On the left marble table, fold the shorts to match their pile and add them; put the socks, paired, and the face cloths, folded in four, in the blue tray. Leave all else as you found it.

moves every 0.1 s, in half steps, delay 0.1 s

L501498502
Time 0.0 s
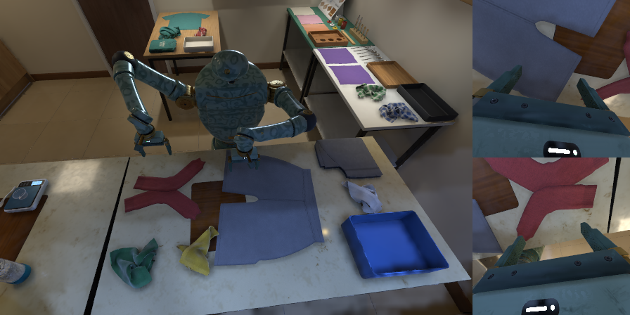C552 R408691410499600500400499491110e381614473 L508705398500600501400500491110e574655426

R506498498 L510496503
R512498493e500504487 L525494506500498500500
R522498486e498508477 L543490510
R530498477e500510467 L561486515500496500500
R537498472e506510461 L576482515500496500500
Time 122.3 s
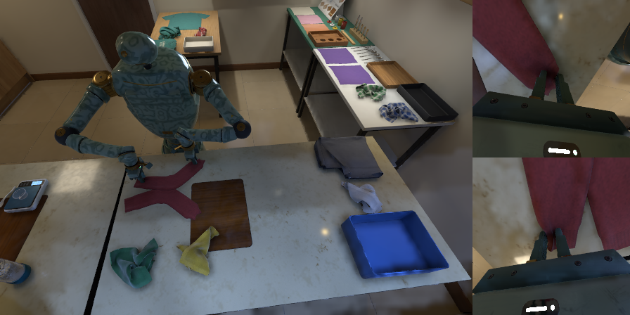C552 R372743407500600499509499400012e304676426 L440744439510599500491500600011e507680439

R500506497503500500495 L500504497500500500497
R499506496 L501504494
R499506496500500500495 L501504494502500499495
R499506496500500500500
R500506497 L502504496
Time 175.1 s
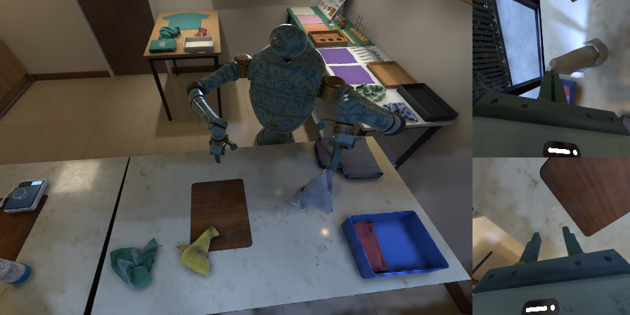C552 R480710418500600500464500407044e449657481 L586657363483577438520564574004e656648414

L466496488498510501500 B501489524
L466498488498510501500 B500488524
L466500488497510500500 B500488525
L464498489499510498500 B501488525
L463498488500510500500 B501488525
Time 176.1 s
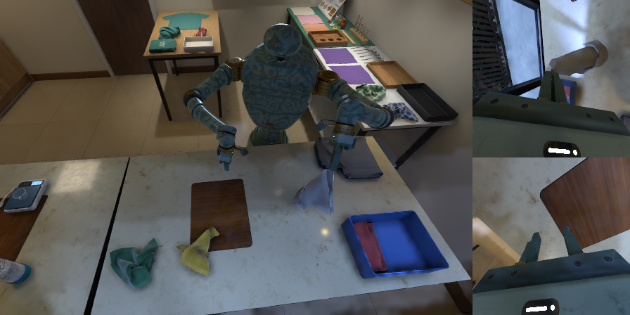C552 R490710406500600500482500402044e448657464 L586657363483577438520564574004e651650426

L464496489498512501500 B501488525
L463498488498510501500 B501488525
L463498488497510500500 B500488525
L466498488499510498500 B501489524
L467498490500510500500 B501489523
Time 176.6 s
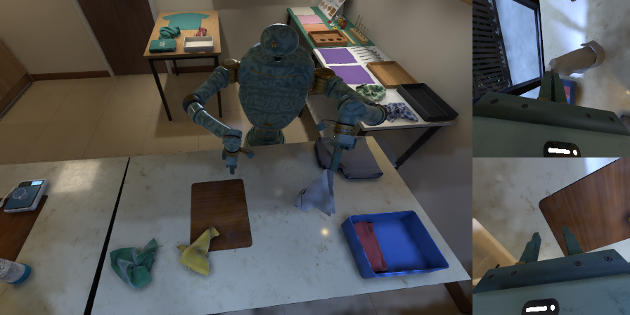C552 R496710402500600500491500400044e449657454 L586657363483577438520564574004e647651432

L469498488498508501500 B501489523
L469498488498508501500 B500489523
L468496491500510500500 B500489522
L470498490500510500500 B501490522
L470498490497508500500 B501490521
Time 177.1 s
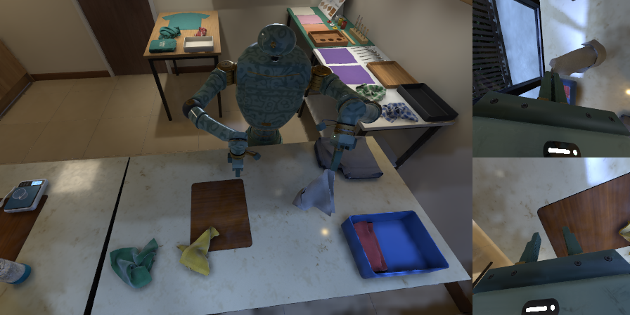C552 R501710398500600500499500400044e450657446 L586657363483577438520564574004e643651437

L472500489498508501500 B501491520
L473498490500508500500 B500491519
L474498492500508500500 B500491518
L475498494499506498500 B500491518
L475498494497506500500 B501492517
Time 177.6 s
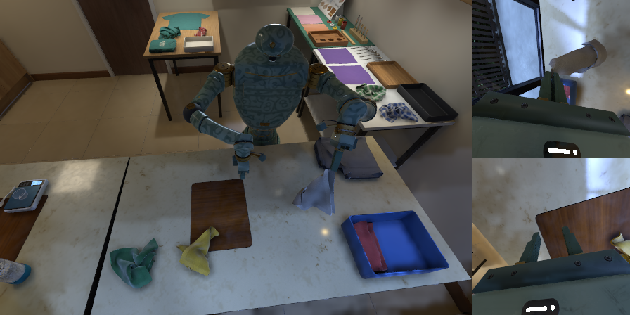C552 R507710395500600500507500400044e452657440 L586657363483577438520564574004e640651441

L480498493498506501500 B501493515
L481498492500506500500 B501493514
L481498494500506500500 B500494514
L482498496500506500500 B500494512
L485498496 B500495511
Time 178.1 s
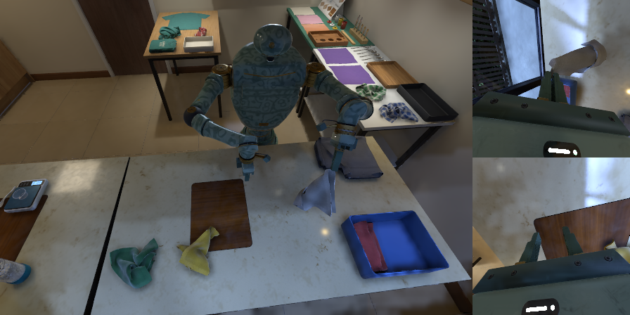C552 R510710393500600500512500401044e453657435 L587657363483577438520564574004e638651443

L486498495500504500500 B500495510
L486498495 B500496509
L489498498498504501500 B500496507
L492498499 B500497506
L494498499500502500500 B500498505
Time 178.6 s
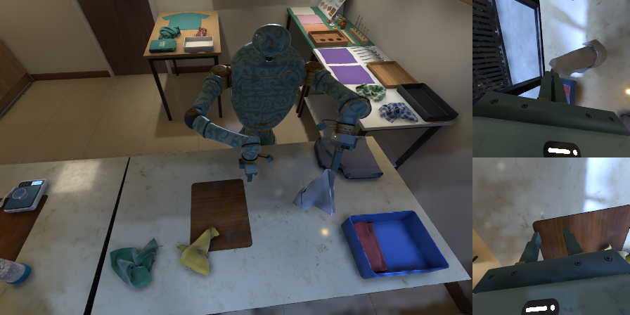C552 R513710391500600500515500401044e454657432 L587657363483577438520564574004e636651446

L494498499 B501498504
B500499503
hold
hold
hold
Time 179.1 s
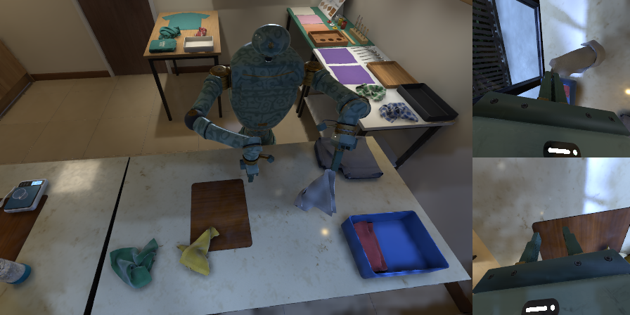C552 R514710391500600500517500401044e455657431 L587657363483577438519564574004e635651446

hold
hold
hold
hold
R500498503501500494500 L493496508500498500500
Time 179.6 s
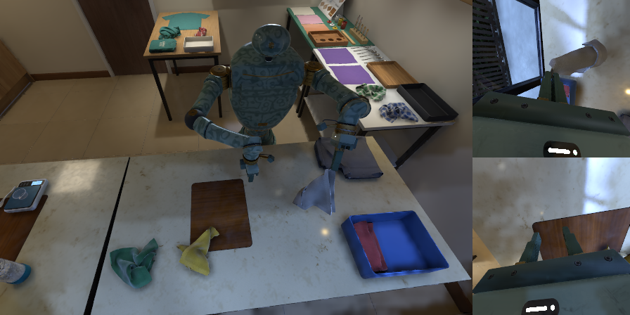C552 R514710391500600500517500401044e455657431 L587657363483577438519564574004e635651446

R496496505502500489503 L485494516500496500500
R494496509503502480500 L476492525502494499500
R494496512504502475504 L470490533503492500500
R494494512504502472500 L466488538503490500500
R494494512504502469500 L463488540502490499500
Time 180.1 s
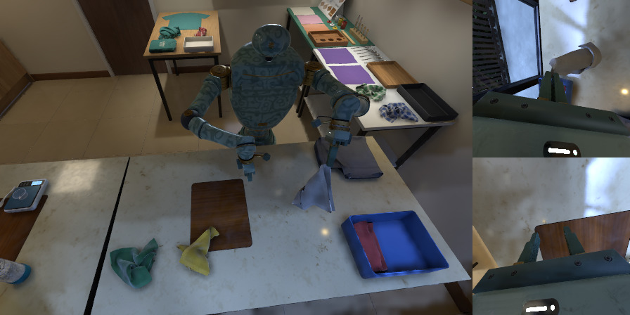C552 R513709393516599502515499401048e446661435 L582655369487578438515563576004e635648446

R494492512505502466500 L460488543503490500500
R492492513505502466504 L460486543503490500500
R492492513505502466500 L462488543504488499500
R492492513505502466500 L462488543504488499500
R492490513505502466500 L460488543503490500500
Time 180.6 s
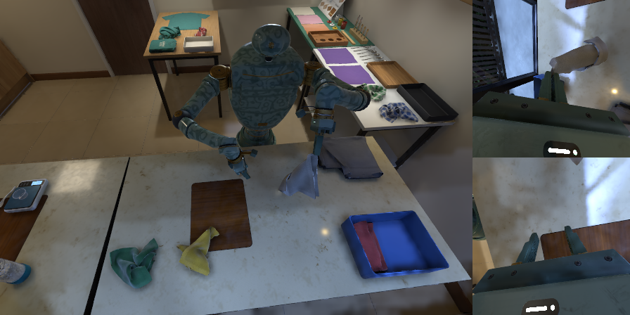C552 R511707396545589505513499401052e434668443 L571653380494579439508561579004e631640445

R492490513505502466504 L460486543503490500500
R492490513505502466500 L460486543503488500500
R490490513505502466500 L460488543503488500500
R490490513505502466500 L460488543503490500500
R491488512505502466504 L462488543503490500500
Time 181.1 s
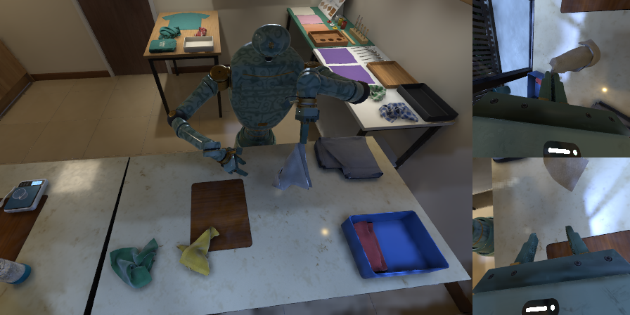C552 R509705399570571507511499401056e426675452 L561650391500580440500560580004e624629445

R493488510504502469500 L466488541503490500500
R493490510505502474500 L469490536503490500500
R493494508504502479500 L475492526503492500500
R495494506501502484500 L482494519503494500500
R498496504501500492500 L491496512
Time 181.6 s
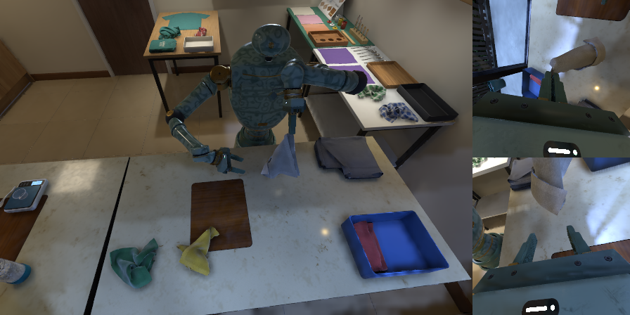C552 R507702401584553508509500400060e423679458 L553647400505581442494558581004e619621446

R500498503500500497500
hold
hold
hold
hold
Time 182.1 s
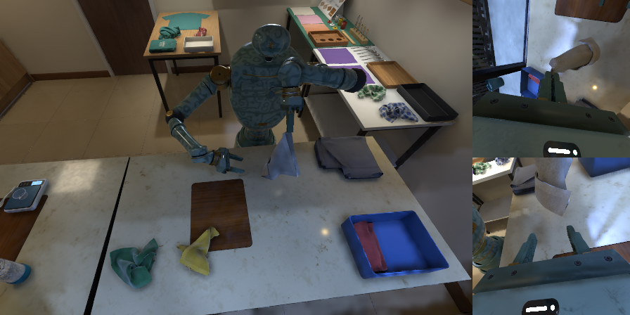C552 R507702402586550507509500400060e422679459 L552647401505582443493557582004e618620447

hold
R501500502
hold
hold
hold
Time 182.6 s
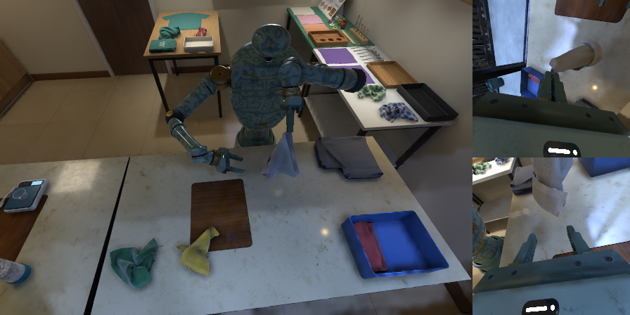C552 R507702402586550507509500400060e422680459 L552647401505582443493557582004e618620447

hold
hold
hold
hold
hold
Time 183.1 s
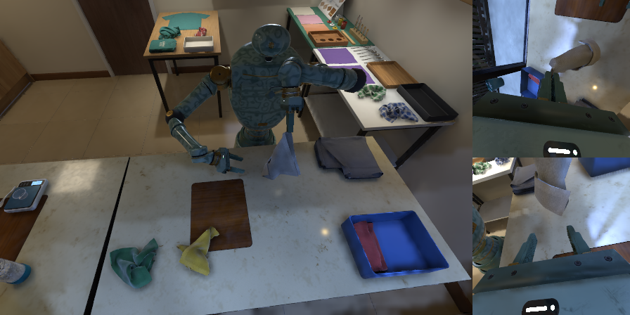C552 R507702402586550507509500400060e422680459 L552647401505582443493557582004e618620447

hold
hold
hold
hold
hold
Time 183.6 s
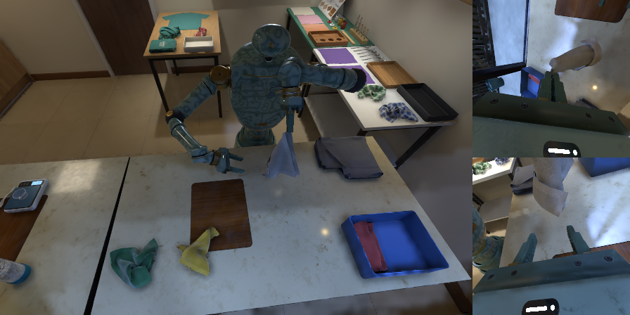C552 R507702402586550507509500400060e422680459 L552647401505582443493557582004e618620447

hold
hold
hold
hold
hold
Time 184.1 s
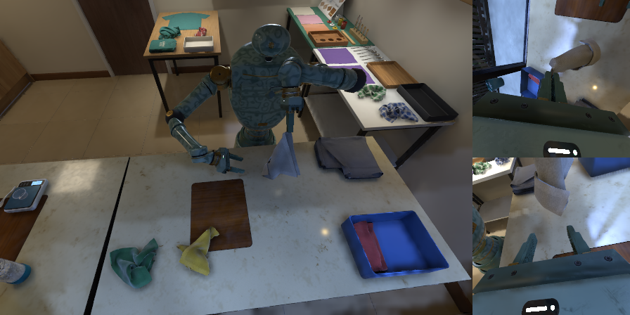C552 R507702402586550507509500400060e422680459 L552647401505582443493557582004e618620447

hold
hold
hold
hold
hold
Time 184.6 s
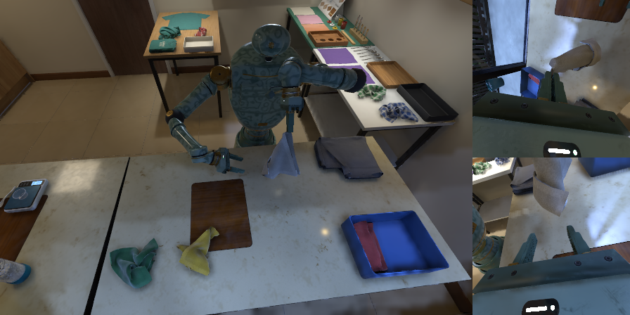C552 R507702402586550507509500400060e422680459 L552647401505582443493557582004e618620447

hold
hold
hold
hold
hold
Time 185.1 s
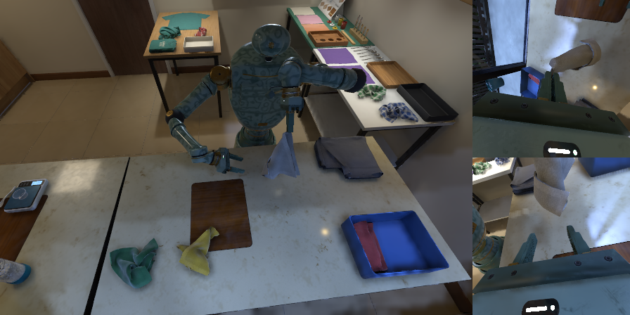C552 R507702402586550507509500400060e422680459 L552647401505582443493557582004e618620447

hold
hold
hold
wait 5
L500498503500502500500
R501498502500498500500 L500500503500508500500
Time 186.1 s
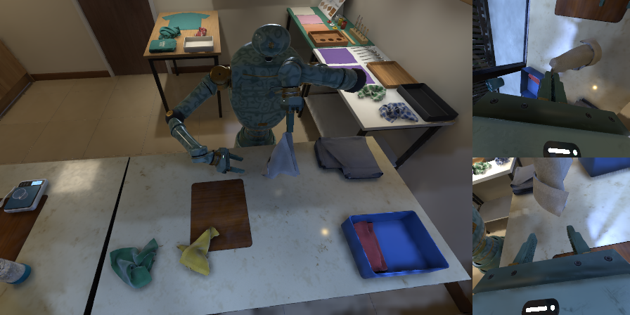C552 R507702402586550507509500400060e422680459 L552647401505582443493557582004e618620447

L501500504500512500500
R501498502500496500500 L502500506501516502500
R500498500501496502500 L500500507501520502500
R500498500501496502500 L500500507500522500500
R501498502498496501500 L500500507500522500500
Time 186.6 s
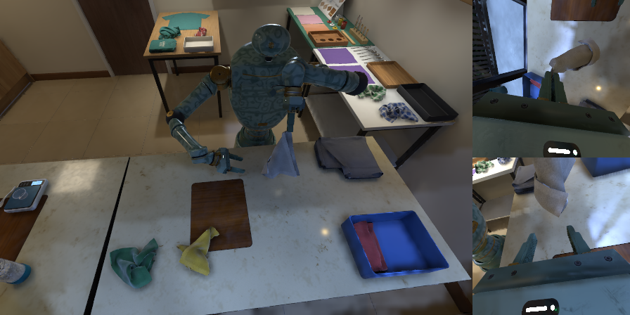C552 R507702402586550510511500401060e423679458 L552647402498582443503557582004e621624446

R501496502498496501500 L500502510500524500500e515532494
R501496502500496500500 L500502510500524500500
R500498500500496500500 L500500507500522500500
R500498500498496501500 L500500507500522500500
R501496502500496503500 L499502508499524498500
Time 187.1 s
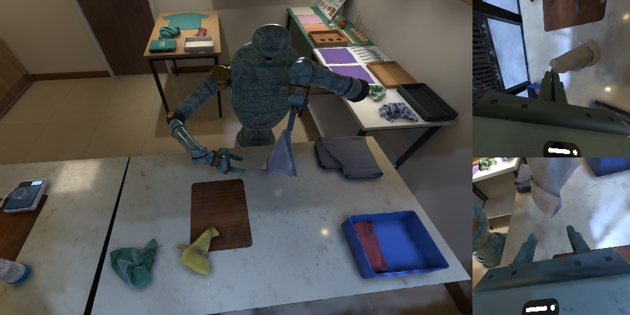C552 R507702402585551513515500401060e424679457 L552648404486582445520557580004e625631445

R502496503501496502500 L500502510499524498500
R501496502500494500500 L500500510500524500500
L499502508500524500500
R503496500500496500500 L499502508500524500500
R501496502501496502500 L499500508500522500500
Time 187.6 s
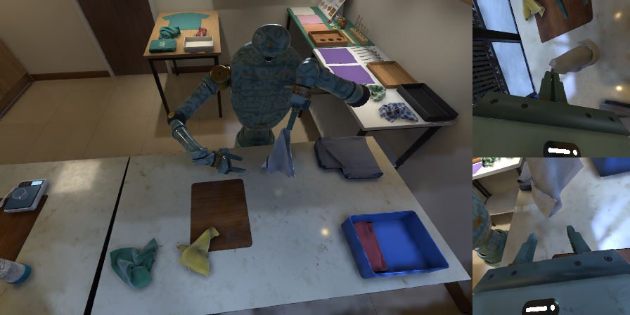C552 R507701402584552516519500402060e425679455 L552648406473582449539557572004e629639444

R501496502500496503500 L499500508500522500500
R501498502498496501500 L499502508500522500500
R501496502500496500500 L499502508500524500500
R501496502500496500500 L499502508500524500500e500526497
R502496503498496501500 L499502508500524500500
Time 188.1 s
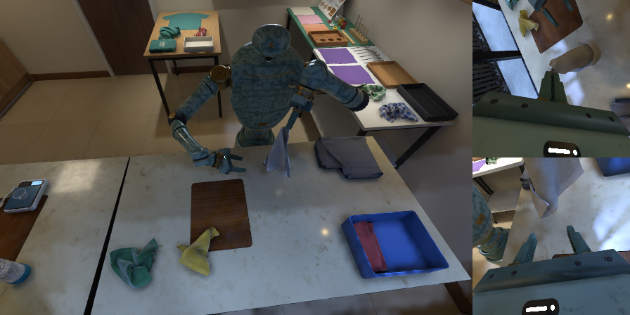C552 R507700402583552520523500403060e427678453 L551649408463582456553558562004e631645444

R502496503498496501500 L497500510500522500500
R502496503501496502500 L497500510500522500500
R501496502501496502500 L497502510500524500500
R503496500500496500497 L499502508499524498500
R503496500498496501500 L499502508499524498500
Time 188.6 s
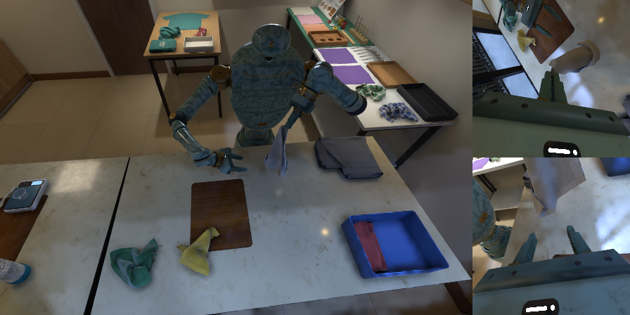C552 R508699402582553523527500404058e428678452 L551649410454582465565558550004e631649444

R502496503498496501500 L499502508500522500500
R502496503498496501500 L499502508500522500500
R504496502500496500496 L499502508500524500500
R504494502 L498500511500524500500
R504494502500498503500 L500500510500522500500
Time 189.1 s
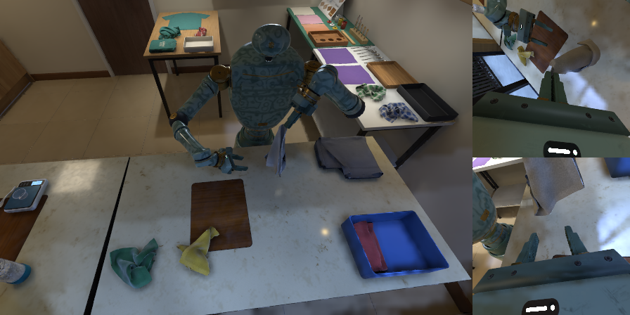C552 R509699402580554525530500405053e429677450 L551650412448582476574557535003e630653444

R505494504500496503500 L499502508500522500500e492516496
R505496504498496501496 L499502508500524500500
R504496502500496500500 L499504508500524500500
R504494502 L499502508499524498500
R507494502500496503500 L500502510500524500500
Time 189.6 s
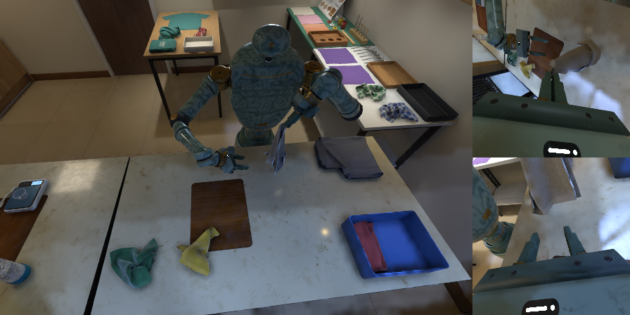C552 R510698403579555527533500405049e430677449 L550651414444582486579557520003e629655443

R507496502500496503497 L500502510500522500500
R507494502 L499502508500522500500
R505494504498498501500 L499502508500524500500
R505494504498496501500 L499502508500524500500
R507494502500496500496 L499502508500522500500
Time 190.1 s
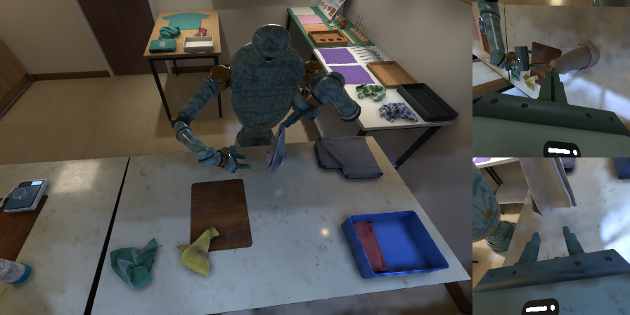C552 R512696403577556529535500406046e432676447 L550652416443582499582557503003e627656442

R507494502500496500500 L502502509497522500500
R505494504 L502502509497522500500
R506494505498498501500 L500502507500522500500
R507494502500498503500 L499502506500520500500
R506494501 L499500506500514500500
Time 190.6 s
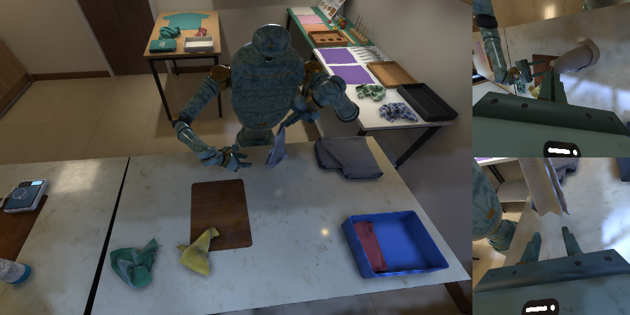C552 R513695404576557531538500408042e433675446 L550653418444582511580558484003e625656442

R504496502500498500497 L499500506500510500500
L501500504500506500500
hold
hold
hold
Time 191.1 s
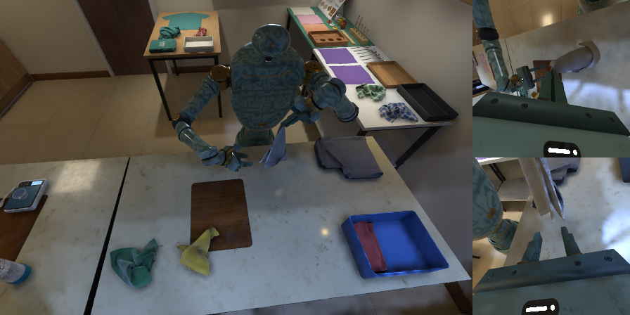C552 R514695404575557532539500408039e434675445 L550653418444582515579558479003e624656441

hold
hold
hold
hold
hold
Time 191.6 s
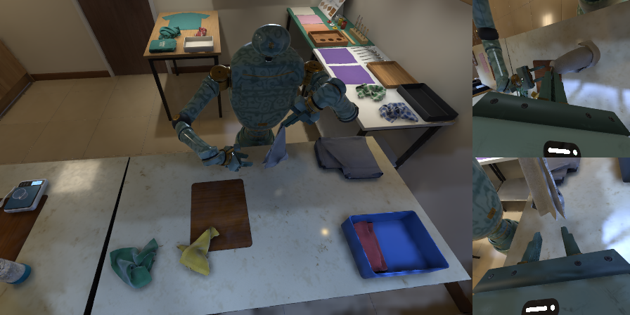C552 R514695404575557532539500408039e434675445 L550653418444582515579558479003e624656441

hold
hold
hold
hold
hold
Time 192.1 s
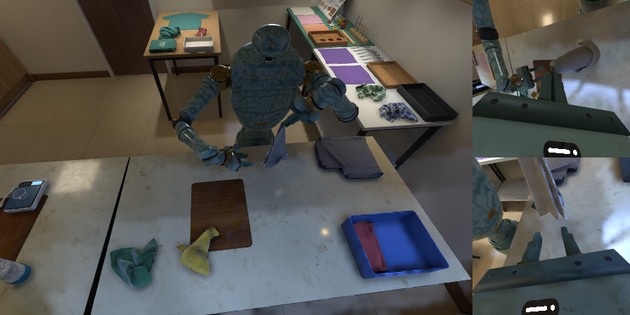C552 R514695404575557532539500408039e434675445 L550653418444582515579558479003e624656441

hold
hold
hold
hold
hold
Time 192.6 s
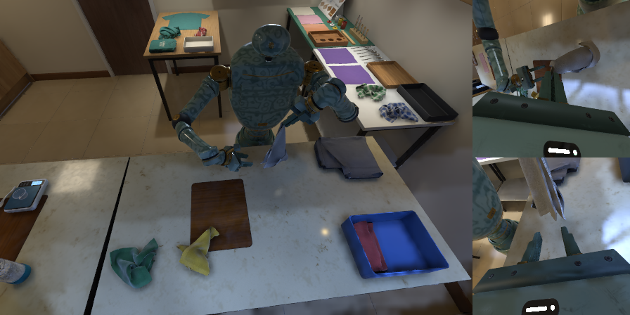C552 R514695404575557532539500408039e434675445 L550653418444582515579558479003e624656441

hold
hold
hold
hold
hold
hold
